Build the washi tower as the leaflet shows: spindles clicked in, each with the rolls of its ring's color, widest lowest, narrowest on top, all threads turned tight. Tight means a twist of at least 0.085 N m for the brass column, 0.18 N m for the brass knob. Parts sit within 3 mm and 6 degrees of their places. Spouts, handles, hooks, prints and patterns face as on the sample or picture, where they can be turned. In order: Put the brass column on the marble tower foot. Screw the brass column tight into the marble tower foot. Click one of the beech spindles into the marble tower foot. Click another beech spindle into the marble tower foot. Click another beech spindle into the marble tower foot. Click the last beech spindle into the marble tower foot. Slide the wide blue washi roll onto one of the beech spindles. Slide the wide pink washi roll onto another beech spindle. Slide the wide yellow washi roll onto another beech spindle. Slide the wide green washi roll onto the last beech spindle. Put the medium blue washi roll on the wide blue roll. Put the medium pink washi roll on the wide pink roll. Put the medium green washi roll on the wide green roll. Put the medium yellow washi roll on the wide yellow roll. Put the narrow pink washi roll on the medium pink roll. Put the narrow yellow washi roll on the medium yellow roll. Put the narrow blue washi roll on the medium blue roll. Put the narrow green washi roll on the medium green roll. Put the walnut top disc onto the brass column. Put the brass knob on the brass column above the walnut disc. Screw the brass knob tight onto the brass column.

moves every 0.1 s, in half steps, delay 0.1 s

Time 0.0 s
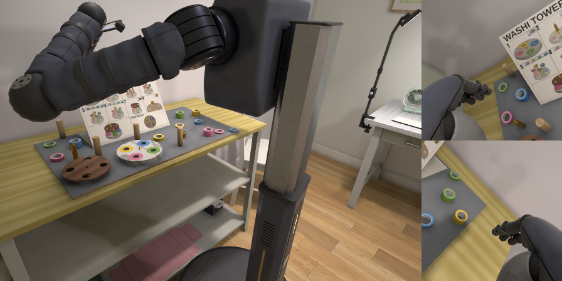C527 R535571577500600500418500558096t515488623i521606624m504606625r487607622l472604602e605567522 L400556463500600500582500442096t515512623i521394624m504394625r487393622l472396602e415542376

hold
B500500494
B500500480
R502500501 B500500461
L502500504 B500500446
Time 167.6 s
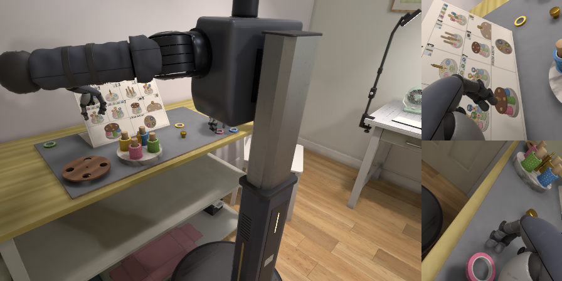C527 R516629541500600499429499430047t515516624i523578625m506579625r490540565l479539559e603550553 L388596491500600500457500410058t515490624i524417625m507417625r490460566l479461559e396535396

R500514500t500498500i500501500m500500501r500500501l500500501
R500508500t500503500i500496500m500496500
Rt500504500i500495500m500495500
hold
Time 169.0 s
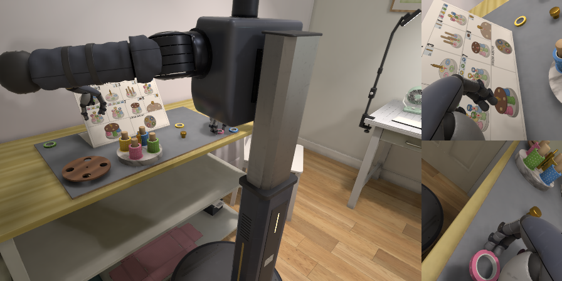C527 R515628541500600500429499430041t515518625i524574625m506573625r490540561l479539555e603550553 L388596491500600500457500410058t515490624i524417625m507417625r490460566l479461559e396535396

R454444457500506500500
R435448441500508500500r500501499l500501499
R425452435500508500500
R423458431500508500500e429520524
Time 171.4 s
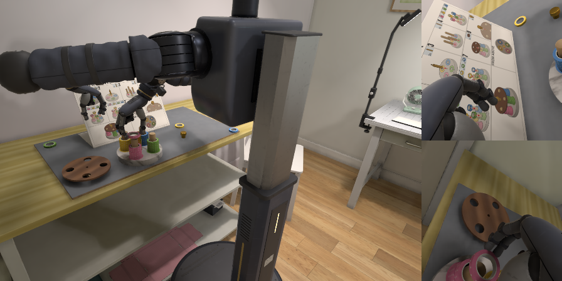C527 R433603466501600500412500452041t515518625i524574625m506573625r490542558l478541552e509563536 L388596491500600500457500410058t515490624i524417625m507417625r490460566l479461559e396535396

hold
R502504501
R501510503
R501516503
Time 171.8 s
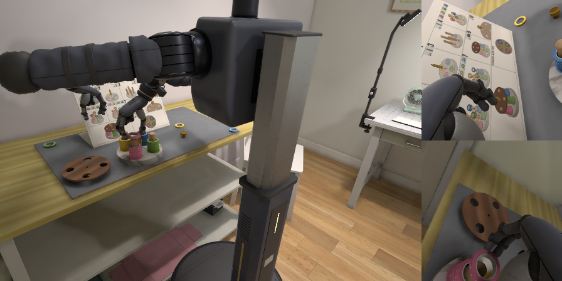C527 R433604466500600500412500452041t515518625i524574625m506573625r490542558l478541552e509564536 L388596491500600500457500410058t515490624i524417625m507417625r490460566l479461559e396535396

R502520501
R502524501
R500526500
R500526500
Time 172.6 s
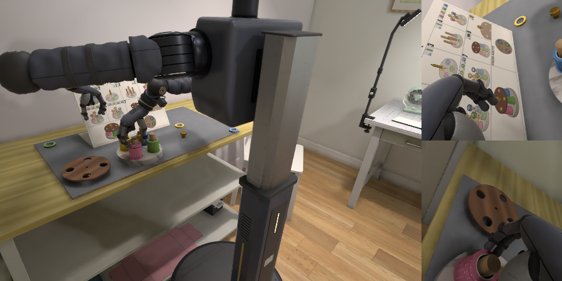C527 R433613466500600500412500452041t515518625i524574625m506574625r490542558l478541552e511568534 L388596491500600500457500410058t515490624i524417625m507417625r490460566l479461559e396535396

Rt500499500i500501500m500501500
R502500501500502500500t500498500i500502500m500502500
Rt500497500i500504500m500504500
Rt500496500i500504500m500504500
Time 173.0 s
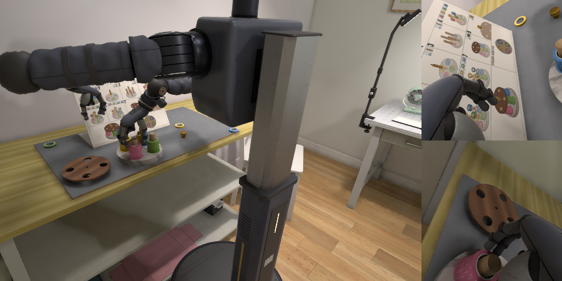C527 R433613466500600500412500453046t515515625i524576625m507576625r490542558l478541552e511568534 L388596491500600500457500410058t515490624i524417625m507417625r490460566l479461559e396535396

Ri500505500m500506500r500500503l500499503
Rm500504500r500500504l500499504
R500496500r500499503l500499502
R500478500r500500502l500500502
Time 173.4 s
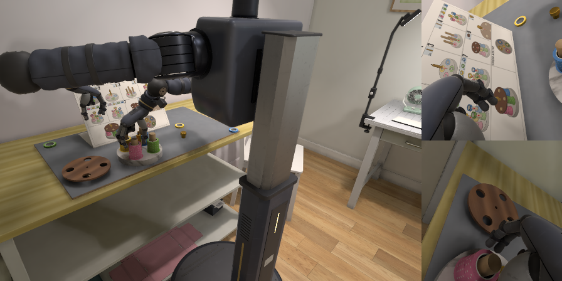C527 R433613466500600500412500453054t515512625i524581625m507581626r490541561l478540555e511568534 L388596491500600500457500410058t515490624i524417625m507417625r490460566l479461559e396535396

R502456501t500497500i500503500m500503500r500500502 L503498502
R509438508 L513488510
R521430520m500502500r500500502l500500502 L527478521
R544442544r499500502 L547480538
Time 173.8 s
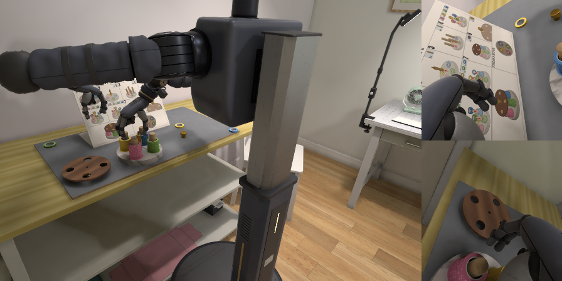C527 R435601468500600500412500453059t515510625i524584625m507584626r490541563l478540557e511563538 L391594493500600500457500410058t515490624i524417625m507417625r490460566l479461559e396534397

R565460566 L566488553e493494538
R575474580500502500500r500499502l501500501 L579498566e493498550
R577480581 L586506570e494502560
R577486581 L586514570e496506571
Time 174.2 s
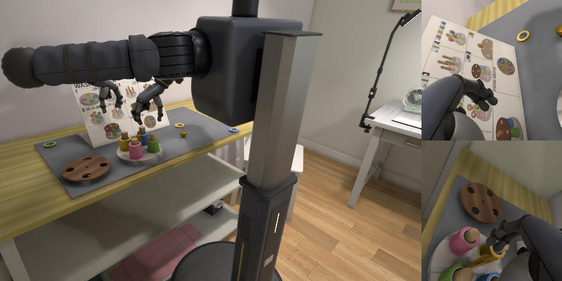C527 R450594484499600500411499454059t515510625i524584625m507584625r490540566l479540559e527560551 L407593506500600499457499410058t515490624i524417625m507417625r490460566l479461559e394534407

R576488578499502497500l500499501 L583516568e500508573
R576488578 L584520566e503508575
R578492579 L583524568
R577492581e614470529 L583526568
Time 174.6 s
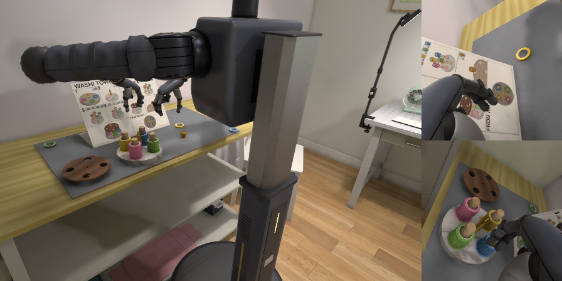C527 R466591501500600500411500455059t515510625i524584625m507584625r490540566l478539560e550556561 L424597521500600499457499410058t515490624i524417625m507417625r490460566l479461559e395536424

R577494581500502500500e618466519 L583528568
R575494580 L582532565
R576496578501502498500 L580536564
R576498578 L580538564
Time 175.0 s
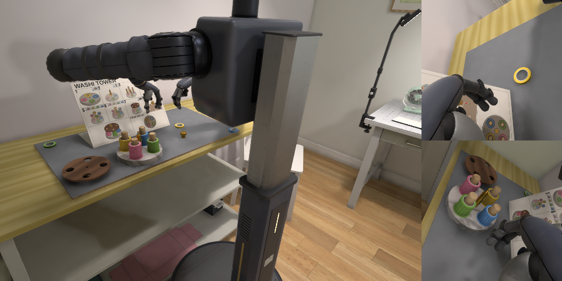C527 R483590518500600500410500456059t515510625i524584625m507584625r490540566l478539560e576549564 L442604536500600499457499410058t515490624i524417625m507417625r490460566l479461559e400540443

R575498580 L578540565
R577500581500502500500 L577546562e550528576
R578500579 L572548559e553528570
R578502579 L559548549e550530557
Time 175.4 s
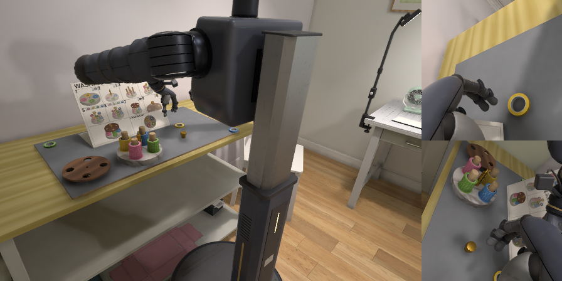C527 R499590536500600500410500457059t515510625i524584625m507584625r490540566l478539560e599541558 L459614549500600499457499410058t515490624i524417625m507417625r490460566l479461559e411547460

R575504580 L543544536e541528540
R574508579501502498500 L525534520
R573512576 L513522510
R563516565 L503512502
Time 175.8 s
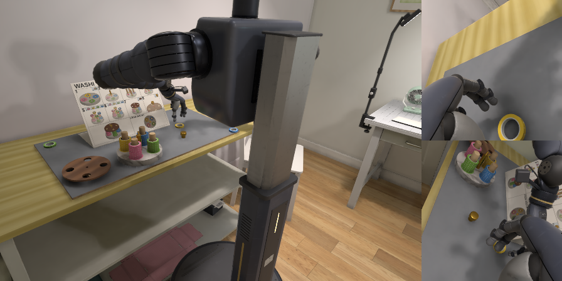C527 R516591553500600500409500458059t515510625i524584625m507584625r490540566l478539560e613535550 L465622555500600499457499410058t515490624i524417625m507417625r490460566l479461559e418552466

R549518549
R530520531
R516518517500502500500
R506512506
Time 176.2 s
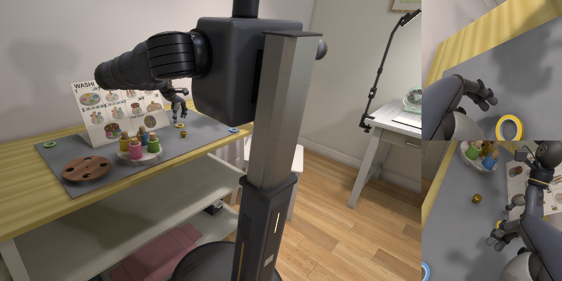C527 R523595561500600500409500458059t515510625i524584625m507584625r490540566l478539560e617533548 L465622555500600499457499410058t515490624i524417625m507417625r490460566l479461559e418552466

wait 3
L500500500
hold
R498498499
hold
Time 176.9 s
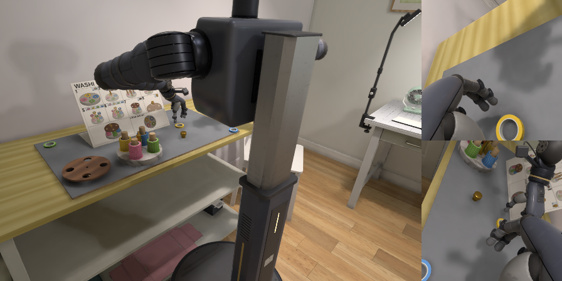C527 R523596561500600500409500459059t515510625i524584625m507584625r490540566l478539560e617533548 L465622555500600500457500410058t515490624i524417625m507417625r490460566l479461559e418552466

L500502500
hold
L500500500
L500500500t500496500i499504500m500504500
L500508500503500499500i499502500m500502500
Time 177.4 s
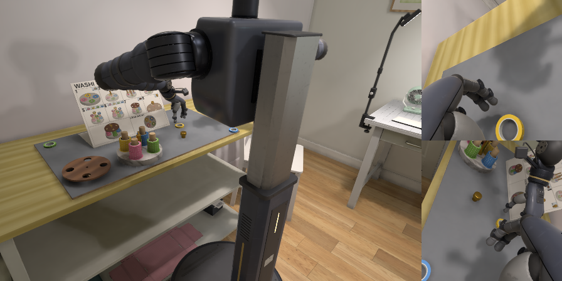C527 R523596561500600500409500459059t515510625i524584625m507584625r490540566l478539560e617533548 L465623555500600500457500410058t515490624i524417625m507417625r490460566l479461559e418552466

L503518499i500503500m500503500
L500528500t500497500
L500530500t501493500i500504500m500504500r500499498l500500498
L500528500t500498500i500501500m500502500r500499500l501500500
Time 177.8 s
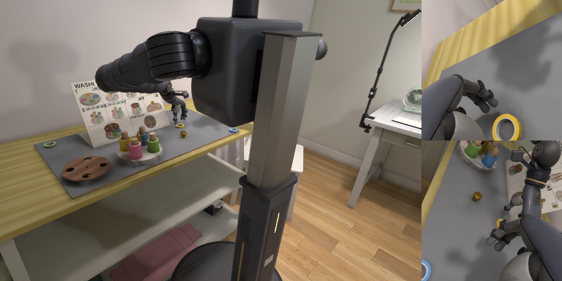C527 R523596561500600500409500459059t515510625i524584625m507584625r490540566l478539560e617533548 L465627555500600501457501410050t515485624i524420625m507420625r490460566l479461559e419555466

L500522500t500501500m499500500r500500501l500500501
L501514498m500499500
L501508498t500501500i500504500m500505500
Li500505500m500505500
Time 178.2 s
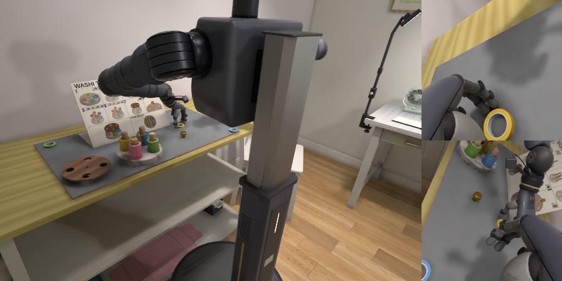C527 R523596561500600500409500459059t515510625i524584625m507584625r490540566l478539560e617533548 L466631555500600501457501410048t515485624i524421625m506421625r490460566l478461560e420557466

Li500505500m500505500
Li500505500m500505500
Li500505500m500505500
L498504499i500502500m500502500
Lt501494499m500501499r500500499l501500499
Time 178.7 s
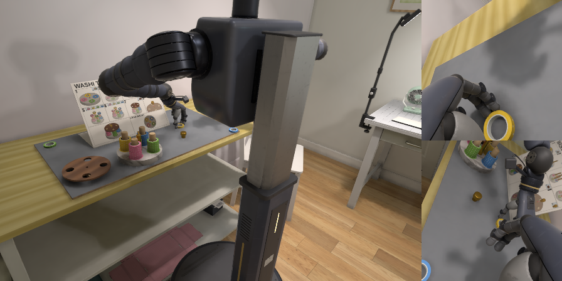C527 R523596561500600500409500459059t515510625i524584625m507584625r490540566l478539560e617533548 L466631555500600501457501410042t515486624i524428626m506428626r490460566l478461560e420557466

Lt501490499i499502499m500502499r500500497l501500497
Lt501491499
R499500502 L498500499i499504499m500504499r500500497l500500497
L498484499r500500497l500500498
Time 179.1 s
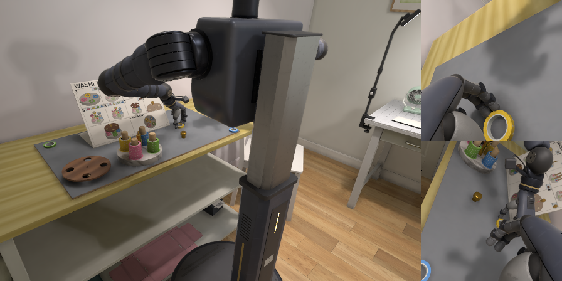C527 R523596561500600500409500459059t515510625i524584625m507584625r490540566l478539560e617533548 L466631555500600501457501410041t515484624i523427625m506428625r490460563l479461557e420557466

L496464495500498500500
L484448476500496500500r500500497l500499498e466466479
L474442455500494500500e452462460
L461444438500494500500e443464444
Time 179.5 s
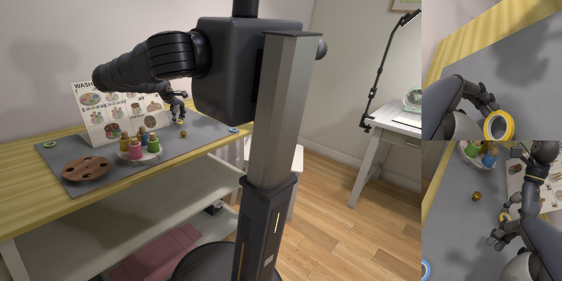C527 R523596561500600500409500459059t515510625i524584625m507584625r490540566l478539560e617533548 L463621550500600501460501408041t515484624i523428625m506428625r491460560l479460554e414551461

L457450429500494500500t500492499r499499498l500499498
L453454424500492500500
L451456423498492499500
L451462420498492499500r500498499
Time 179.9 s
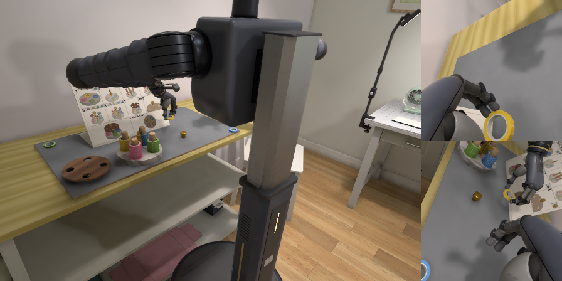C527 R523596561500600500409500459059t515510625i524584625m507584625r490540566l478539560e617533548 L453611534500600501465501406041t515484624i523428625m506428625r490459558l478459552e402545445

L452466418498494499500
L449468419498494499500e469468410
L449470419498492499500e474464406
L450474417500492500500
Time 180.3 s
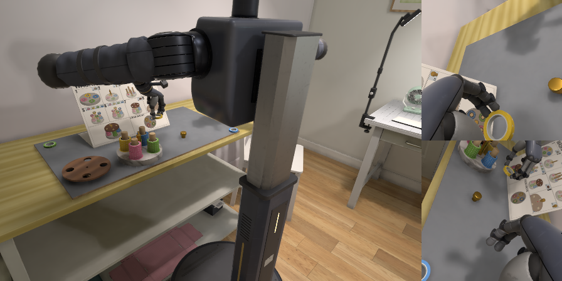C527 R523596561500600500409500459059t515510625i524584625m507584625r490540566l478539560e617533548 L442604517500600501470501405041t515484624i523428625m506428625r490458557l478459552e395539425

L449478416499494502500
L449482416497494501500
L449484416498492499500
L447490415498492499500
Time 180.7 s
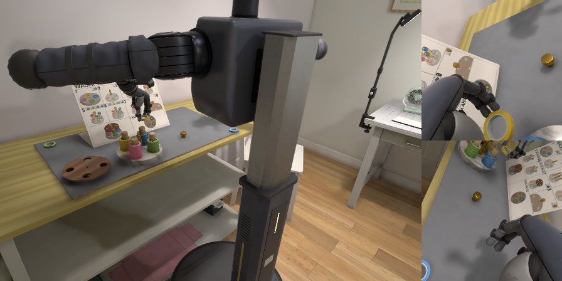C527 R523596561500600500409500459059t515510625i524584625m507584625r490540566l478539560e617533548 L431599498500600501476501403041t515484624i523428625m506428625r490458557l478459552e395535402

L449496416498494499500
L457506429500494500500
L467514447
L480518468497498501500
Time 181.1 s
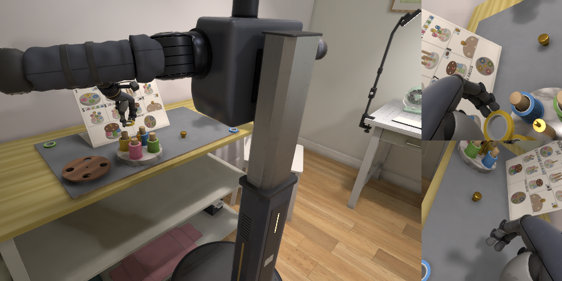C527 R523596561500600500409500459059t515510625i524584625m507584625r490540566l478539560e617533548 L422600483500600501480501402041t515484624i523428625m506428625r490458557l478459552e399532384

L489518484497498501500
L496512495
hold
L500500500
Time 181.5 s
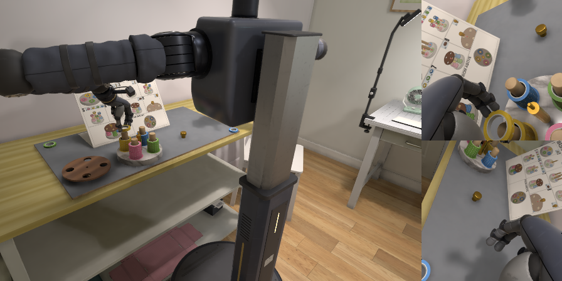C527 R523596561500600500409500459059t515510625i524584625m507584625r490540566l478539560e617533548 L420603481500600500481500402041t515484624i523428625m506428625r490458557l478459552e400532382

hold
hold
L500504500
L498508499
L498516499
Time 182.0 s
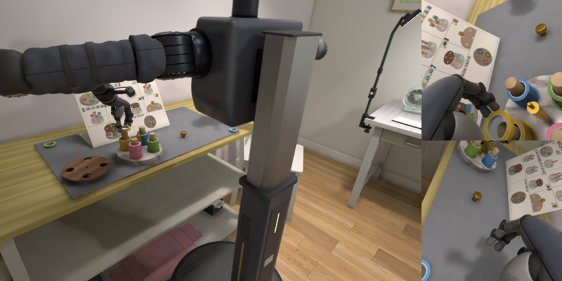C527 R523596561500600500409500459059t515510625i524584625m507584625r490540566l478539560e617533548 L420604481500600500481500402041t515484624i523428625m506428625r490458557l478459552e400532382

L498520499
L500524500
L500526500
L501526498
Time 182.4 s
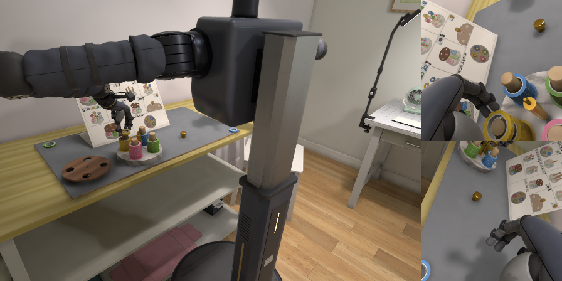C527 R523596561500600500409500459059t515510625i524584625m507584625r490540566l478539560e617533548 L420609481500600500480500402041t515484624i523428625m506428625r490458557l478459552e400534383

L500524500
L500516500
L500510500t499494500i500503500
Lt500498500i500501500m500501500e497492505
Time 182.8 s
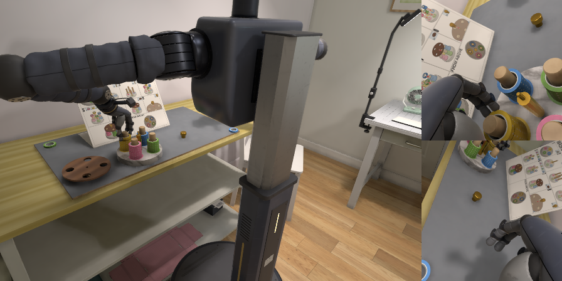C527 R523596561500600500409500459059t515510625i524584625m507584625r490540566l478539560e617533548 L420612481500600500481500402041t515484624i523428625m506428625r490458557l478459552e399535384

Lt500501500i500499500m500499500
Lt501502500i500497500m500498500
Lt500503500i500496500m500496500
Lt500504500i500496500m500495500
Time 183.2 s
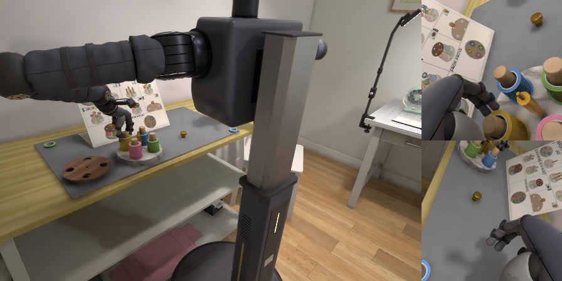C527 R523596561500600500409500459059t515510625i524584625m507584625r490540566l478539560e617533548 L420613481500600500481500402046t515486624i524425625m506426625r490458557l478459552e399534385

Lt500502500i500494500m500493500r500501504l500501502
Ll501503503
R502500497 L500496500l501502505
R510504487500496500500 L500480500r500500502
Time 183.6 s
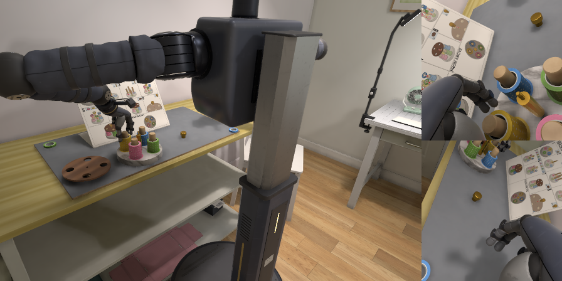C527 R523596561500600500409500459059t515510625i524584625m507584625r490540566l478539560e617533548 L420612481500600500481500402054t515488624i524419625m506419625r490459561l479461555e399534385

R520510475500494500500 L500460500t500502500i500497500m500497500r500500502l500500503
R529530464500492500500 L496440500502498501500r500500502
R535554458500488500500 L485428498500494500500m500498500r500500502l500500502
R534574460500486500500 L454436498500486500500r500500502
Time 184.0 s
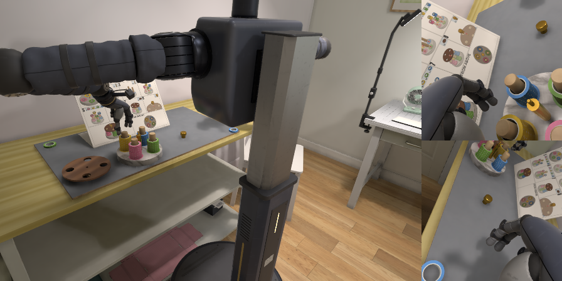C527 R529602554500600500412500453059t515510625i524584625m507584625r490540566l478539560e620531545 L418601480499600501483500402058t515490624i524417625m506416625r490459564l479461558e400531381

R531582465498486499500 L423452499500480500500
R521576473498488499500 L407468499498476499500r500501501
R513564482500490500500 L401476497498476499500r500501501
R507544493500492500500 L399482496500476500500
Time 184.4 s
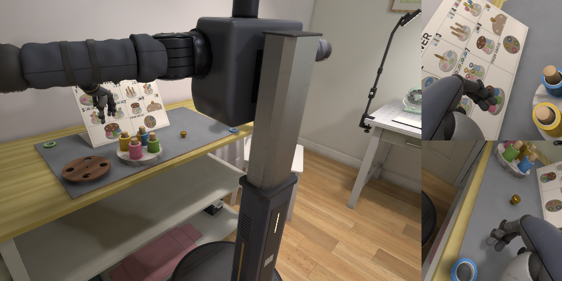C527 R534618548500600500417500445059t515510625i524584625m507584625r490540566l478539560e620534545 L400593480500600500499500400059t515490624i524416625m506416625r490459565l479461559e402529378

R503528495 L398486498502478501500
R501512498 L401490497500478500500
L401494497500476500500
R499500502 L400498499500476500500
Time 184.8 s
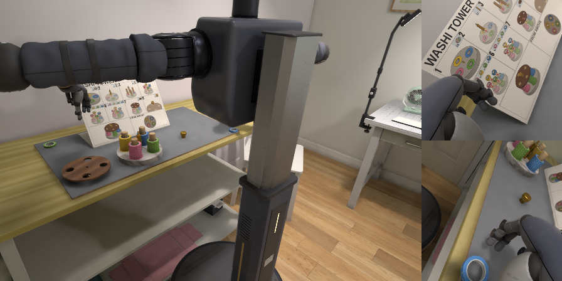C527 R534622547500600499418500443059t515510625i524584625m507584625r490540566l478539560e619536546 L378590479500600500516500401059t515490624i524416625m506416625r490460566l479461559e401529379

L398500498500476500500
L399504496499476502500e488494528
L403510496499476502500e489500533
L418516499501480503500e488504530
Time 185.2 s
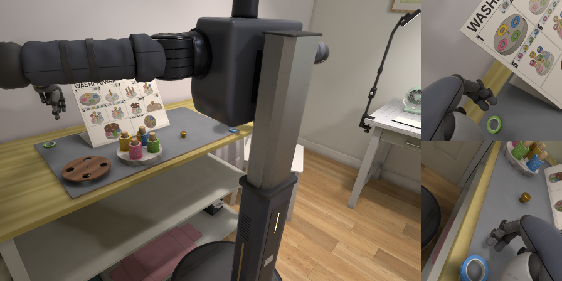C527 R534622548500600499418500443059t515510625i524584625m507584625r490540566l478539560e618536546 L356591479500600500534500406059t515490624i524416625m506416625r490460566l479461559e398529386

Re499498502 L440524498500484500500
L463520498499490502500
L482518498501494503500
L494514499
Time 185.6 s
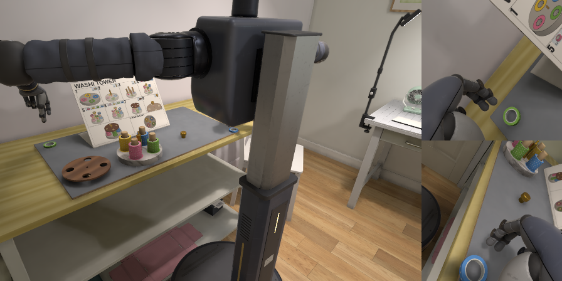C527 R534622548500600499418500443059t515510625i524584625m507584625r490540566l478539560e618535546 L347596478500600500541500409059t515490624i524416625m506416625r490460566l479461559e397529390

L500504500500498500500
hold
hold
hold
hold
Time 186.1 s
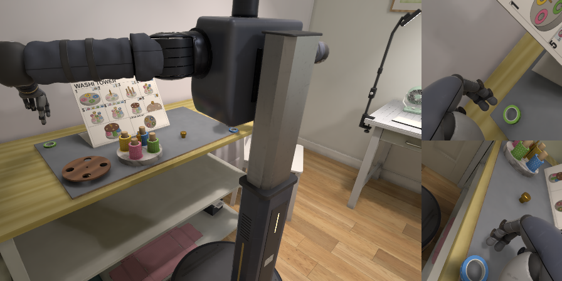C527 R534622547500600499418500443059t515510625i524584625m507584625r490540566l478539560e618535546 L347596478500600500542500409059t515490624i524416625m506416625r490460566l479461559e397529390

hold
R502500501
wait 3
R498508499t500504500i500496500m500495500
R498518499
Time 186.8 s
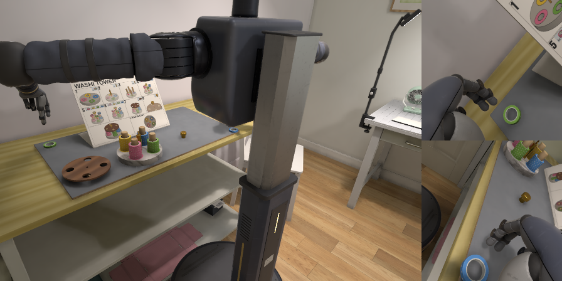C527 R534623548500600500418500443058t515510625i524583625m507583626r490540566l478539560e618536546 L347596478500600500542500409059t515490624i524416625m506416625r490460566l479461559e397529390

R498528499502498501500t500504500i500496500
R500530500t500503499
R500528500500500500500t500501500
R500522500
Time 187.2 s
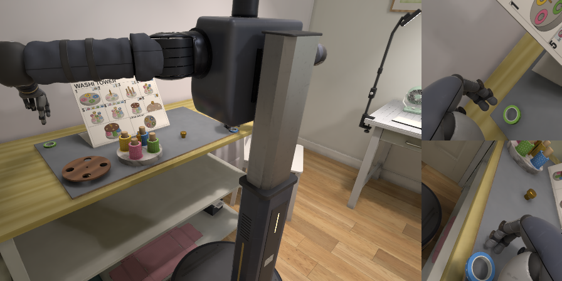C527 R534629548500600500418500443050t515515624i524579625m507579626r490540566l478539560e616539547 L347596478500600500542500409059t515490624i524416625m506416625r490460566l479461559e397529390

R500514500
R500508500t500504500i500496500m500495500
Rt500505500i500495500
Ri500495500m500495500
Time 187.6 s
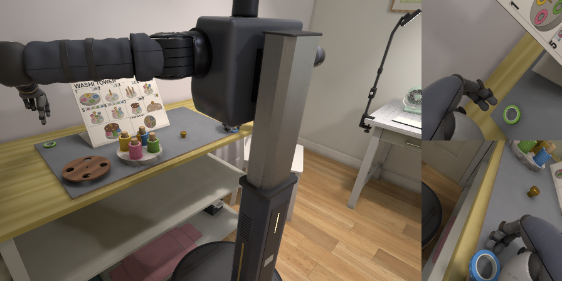C527 R534631547500600500418500443045t515517625i524576625m507577626r490540566l478539560e616540547 L347596478500600500542500409059t515490624i524416625m506416625r490460566l479461559e397529390

Rt500505500i500495500m500494500
Rt500499500i499500500m500494500
R503502502i500501500
Rt500503499i500498499m500498499
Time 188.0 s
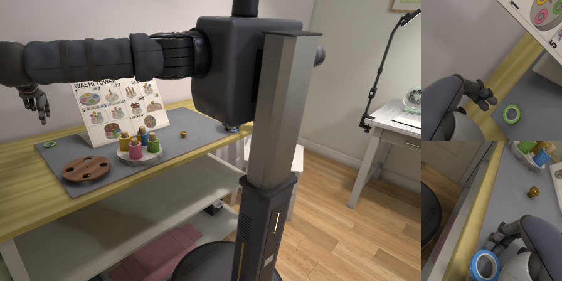C527 R534631547499600500418499443043t515516625i524575625m507574626r490540566l478539560e616540547 L347596478500600500542500409059t515490624i524416625m506416625r490460566l479461559e397529390

Rt500510499i500495500m500498499r500500498l501500498
Rt500511499m500497499r500500497
R502498501t500509499i499496500r500500497l501500497
R498482499t501507499r500500497
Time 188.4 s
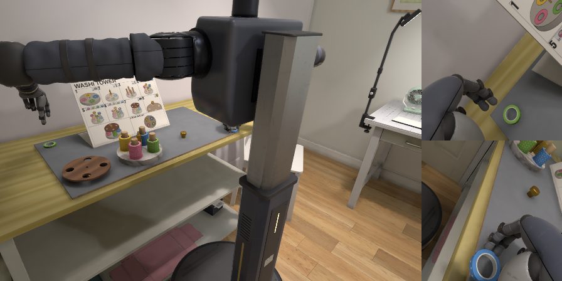C527 R534631548500600500418500443041t515519625i524575626m507575626r490540563l479539557e616540547 L347596478500600500542500409059t515490624i524416625m506416625r490460566l479461559e397529390

R493464496500502500500i499495499r500500497l500500497
R472452485500506500500r500500497
R449448473500508500500
R429450463500510500500i500496499r500501498l500501498
